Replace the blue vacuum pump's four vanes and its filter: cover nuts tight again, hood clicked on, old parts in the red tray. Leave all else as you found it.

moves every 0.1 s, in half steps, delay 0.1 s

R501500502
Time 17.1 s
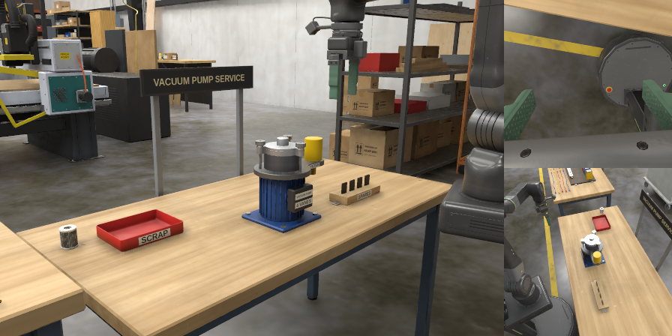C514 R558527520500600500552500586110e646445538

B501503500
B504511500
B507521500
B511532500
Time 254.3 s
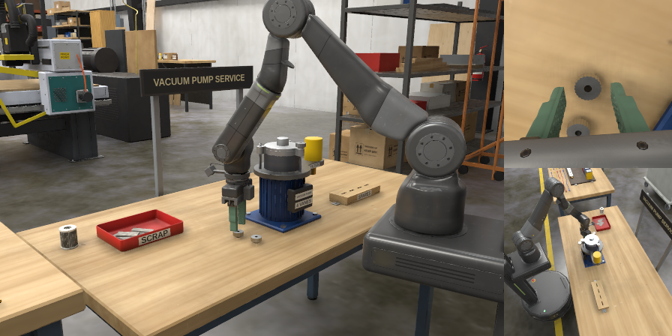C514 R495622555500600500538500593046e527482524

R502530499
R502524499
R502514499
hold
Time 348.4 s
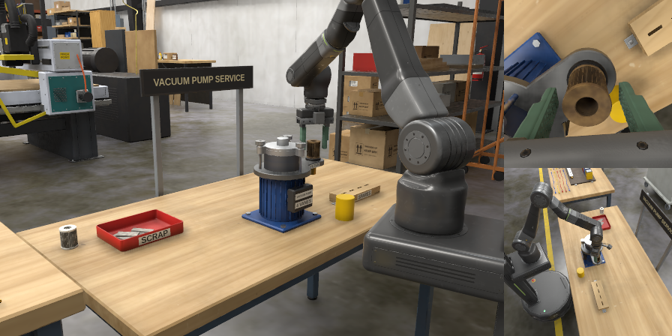C514 R556579617500600500597500523062e575462547

hold
hold
hold
hold
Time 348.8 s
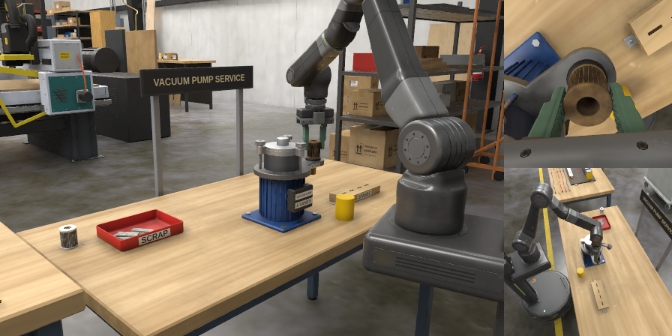C514 R556579617500600499597500523043e575462547

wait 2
R500476497
R500452497
R499436498
R494430499
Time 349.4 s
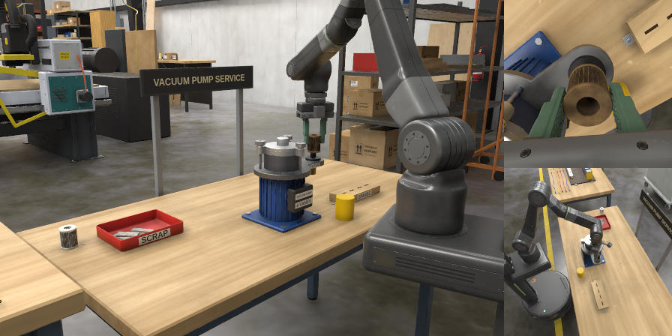C514 R556573617500600500597500523043e576460545

R477420499
R458414501
R434430504
R416450505
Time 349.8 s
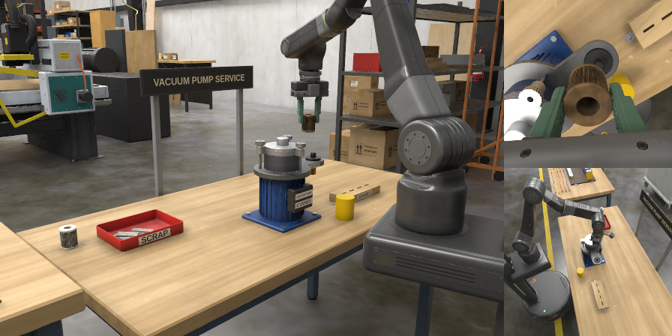C514 R549556617500600500597500523043e577456539

R418474506
R434488504
R464496502501500502500
hold
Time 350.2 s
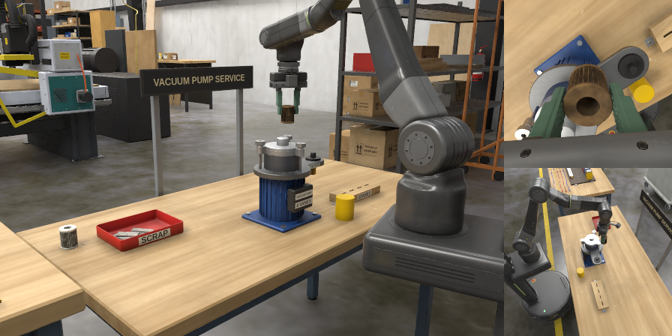C514 R533551619500600499597500523043e570459540

hold
hold
R500498497
B501502500
B503510500
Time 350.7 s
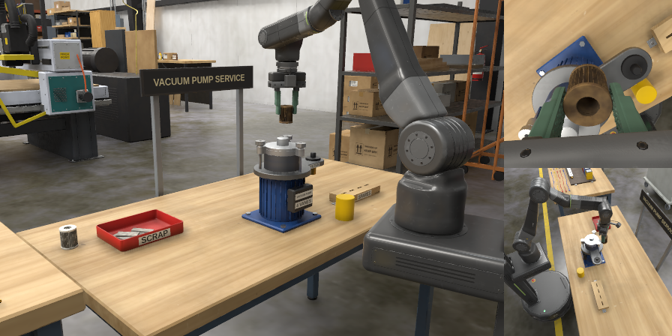C514 R533551619500600500597500523043e570459540

B506520500
B509531500
B512540500
B515549500
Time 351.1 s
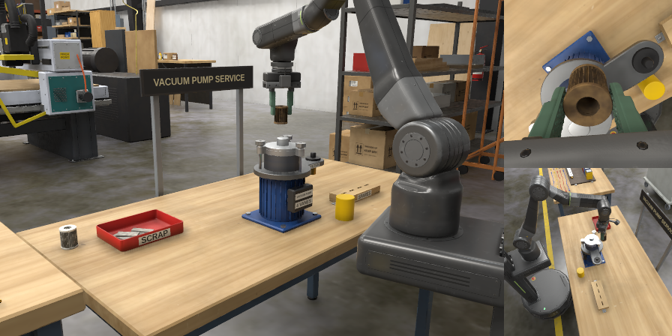C514 R527551614500600500597501523043e564459535

B517555500
B518560500
B518562499
B519564499
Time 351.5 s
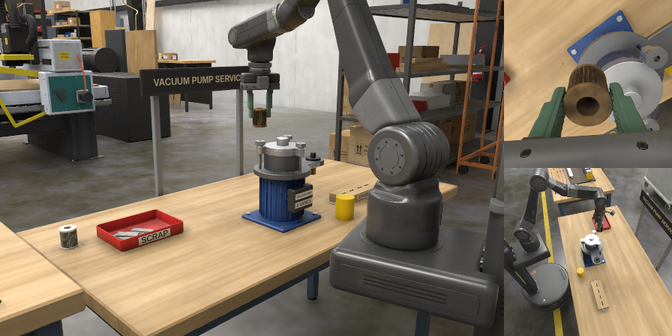C514 R509551597500600500597500523043e546459518

B519564500
B518561500
B517557500
B516551500
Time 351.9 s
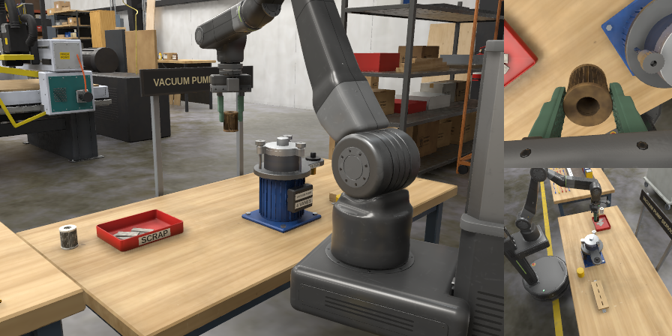C514 R488551578500600500597500523043e525459499

B513544500
B510535500
B508525500
B505515500
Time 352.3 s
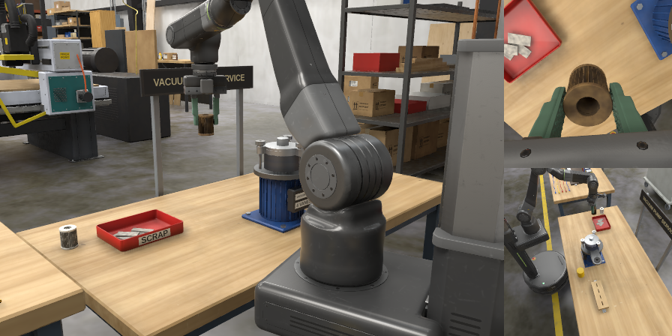C514 R472551564500600500597500523043e509459486

hold
hold
hold
hold
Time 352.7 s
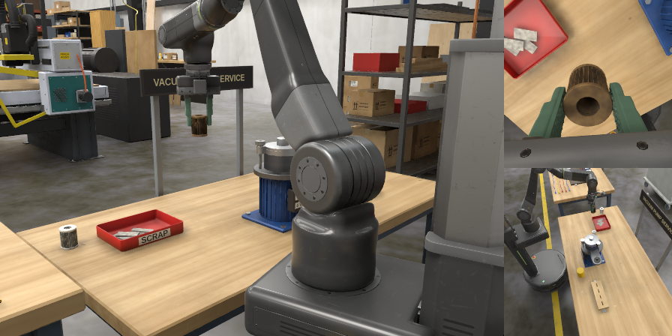C514 R470551562500600500597500523043e506459483

hold
hold
hold
R489514498
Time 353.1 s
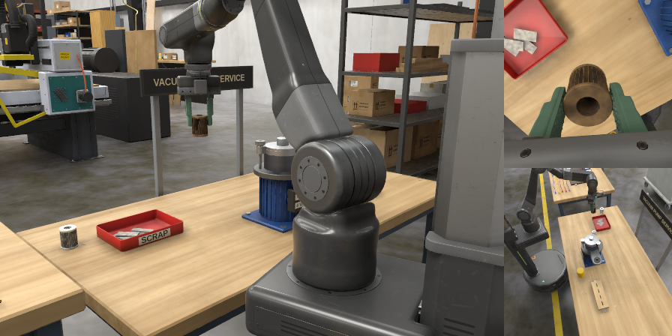C514 R470551562500600500597500523043e506459483

R476532501
R461558504
R454578504
R451588504
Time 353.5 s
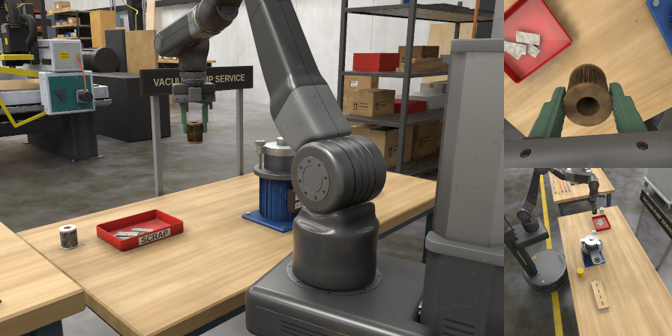C514 R465558563500600500597500523043e502463486

R451590504
R451592504
R451592504
R451592504
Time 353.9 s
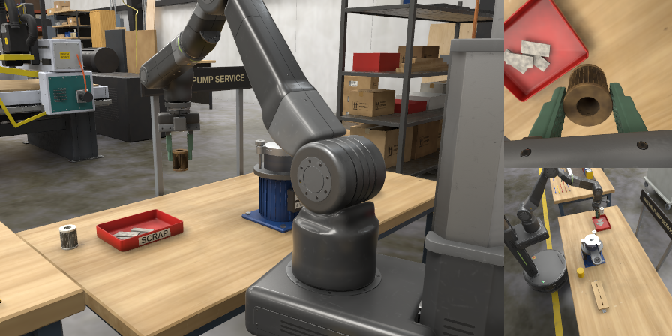C514 R454578564500600500597500523043e492473494

R451592504
R455590506
R459586505
R468568501
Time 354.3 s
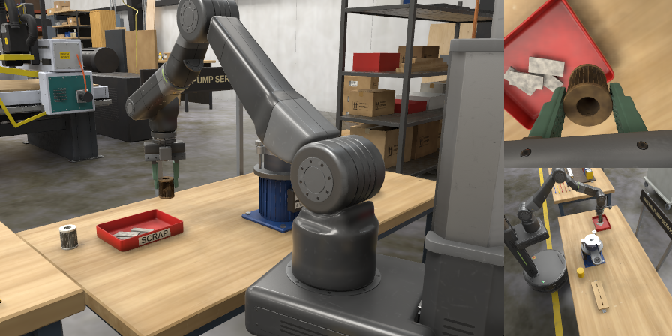C514 R443599566500600500597500523043e481487500

R480546500
R492522499
hold
hold
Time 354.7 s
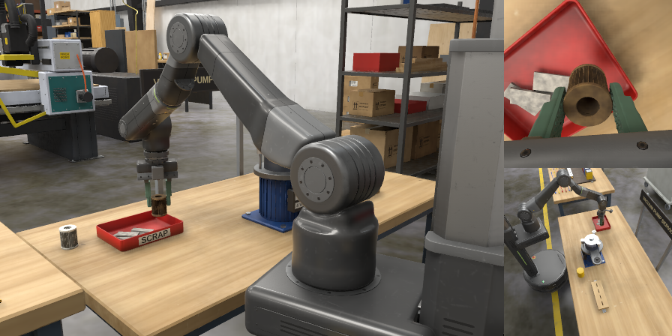C514 R438610567500600500597500523043e476495503

hold
R516500488
R529504476
R526508478
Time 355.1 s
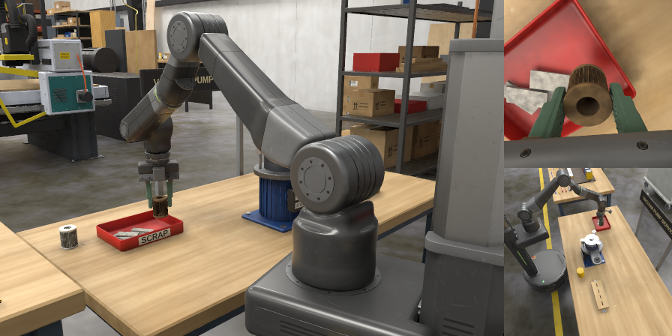C514 R440611565500600500597500523043e477494503

R515516487
R508528494
R505536496
R502534499502500499500
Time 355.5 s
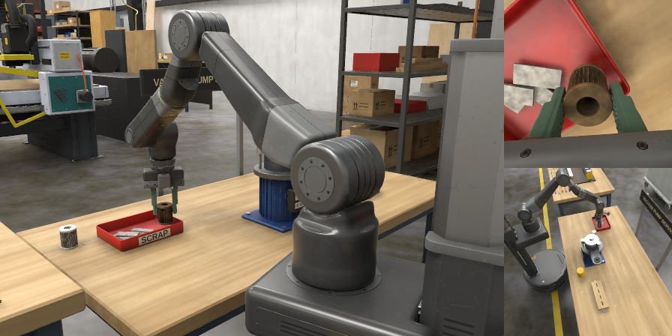C514 R443615563500600500597500523043e477493503

R499528498502500499517
R500516497
hold
hold
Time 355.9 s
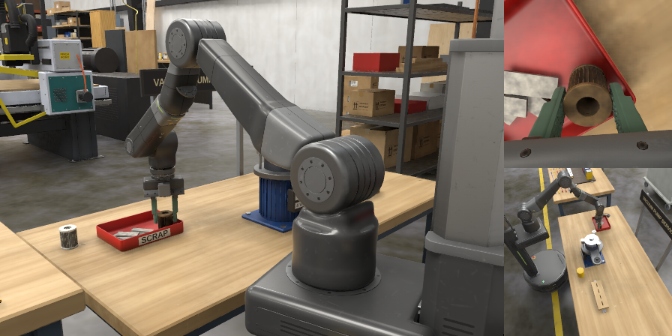C514 R443621563500600500597500523043e476497504

hold
hold
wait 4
R500498500
hold
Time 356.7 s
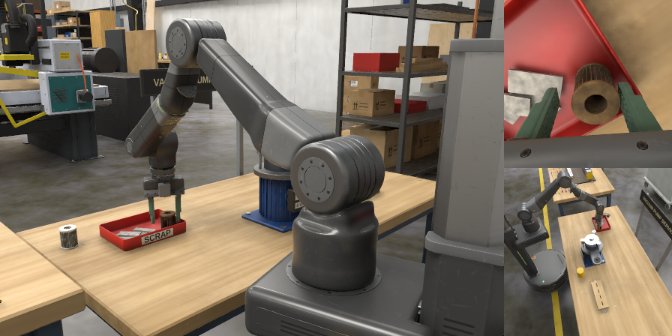C514 R443621563500600500597500523060e476497504

hold
hold
R502476499
R500454497
R488448491
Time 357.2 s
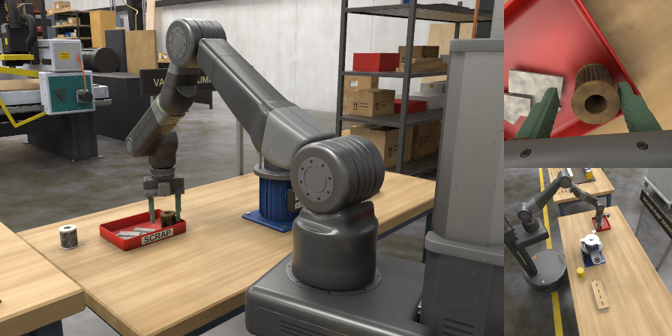C514 R443619563500600500597500523060e476496504

R469456485500500500506
R439464475500498500500
R415472463500496500500
R404480457500496500500
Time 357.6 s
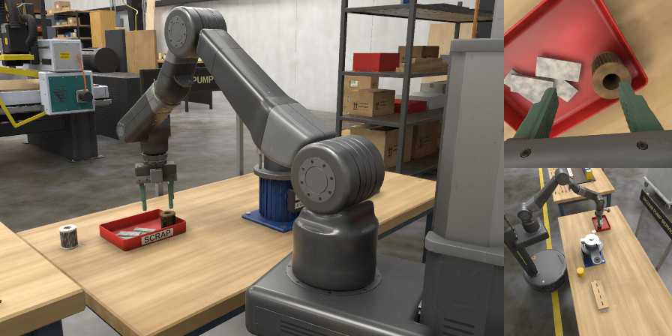C514 R436610560500600500597500523066e475492499

R401486456
R399492458500496500500
R399496458
R399500458501496502500
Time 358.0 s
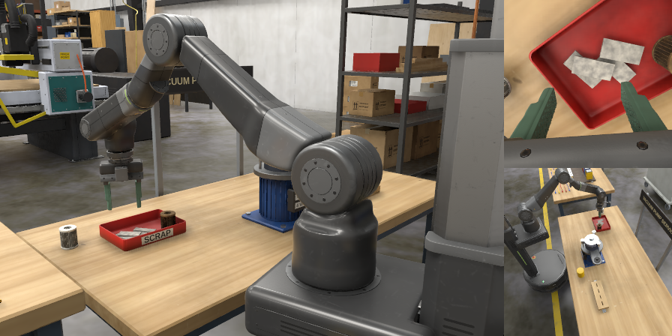C514 R414607551501600500597499526066e465497492

R401504456500496503500
R405510458
R410516462500498500500
R434522471500498500500
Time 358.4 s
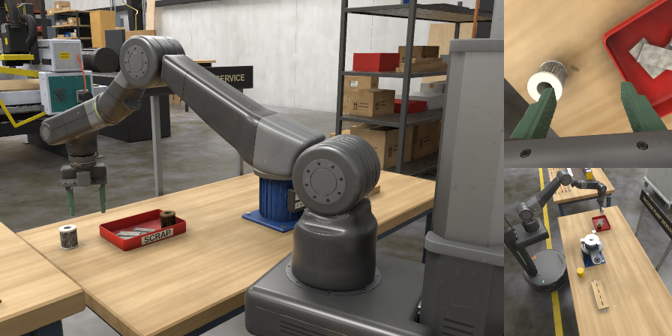C514 R393608542500600500596500528066e455508487

R461524481
R485512493
R496504498
hold
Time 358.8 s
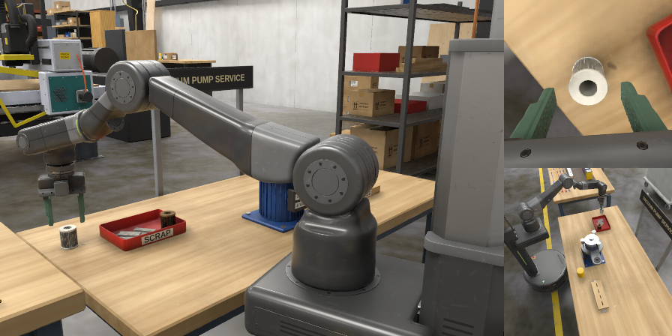C514 R382612538501600500596499529066e449518484

hold
hold
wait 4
R504510499
R506522498500498500500
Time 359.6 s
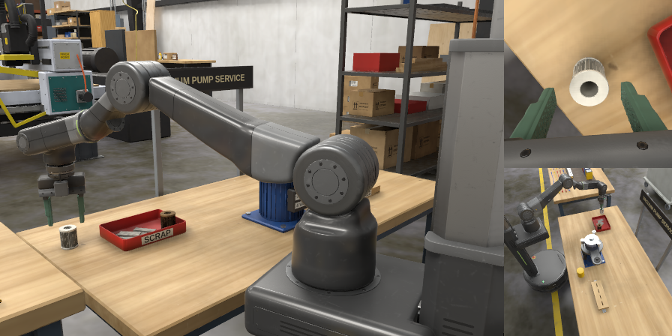C514 R382612538500600500596500529066e449518484

R505530496
R503530498
R502530499
R502524499
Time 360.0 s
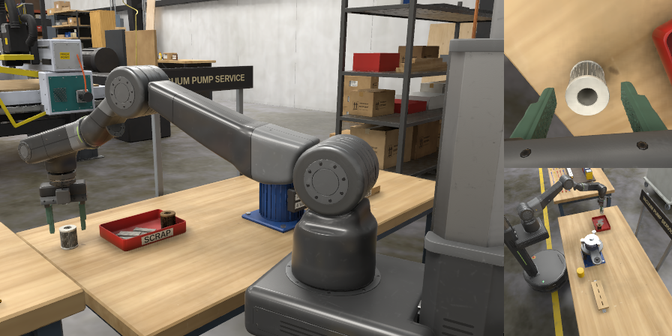C514 R383618538500600500595500530066e448521485

R502512499
hold
hold
R502498499501500502473
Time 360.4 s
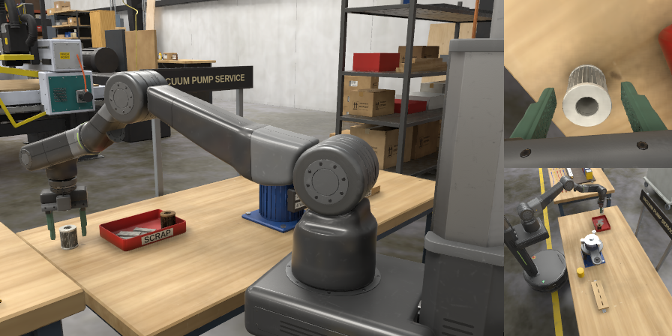C514 R383622538500600500595500530066e448523485

hold
R502498499500500500500
hold
hold
